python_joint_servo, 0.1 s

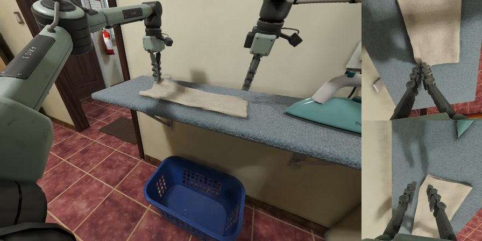R joints 119 -14 -120 32 -47 81 -57, 697 132 936, 24 14 -96, -96 -12 -25, 30. L joints 122 44 -124 42 -68 100 -89, 636 507 914, 0 0 -100, -99 -13 0, 2. Torso joints 207. Camera 143 50 1090, 71 47 -53, 55 -83 0
right.servo_j([2.077, -0.252, -2.103, 0.550, -0.819, 1.412, -0.995])
right.gripper.move(0.030)
left.servo_j([2.127, 0.775, -2.160, 0.737, -1.183, 1.737, -1.559])
left.gripper.move(0.002)
torso.move(0.207)

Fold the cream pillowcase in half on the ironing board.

right.servo_j([2.076, -0.252, -2.104, 0.550, -0.820, 1.411, -0.994])
left.servo_j([2.198, 0.823, -2.177, 0.835, -1.189, 1.760, -1.518])
left.gripper.move(0.004)
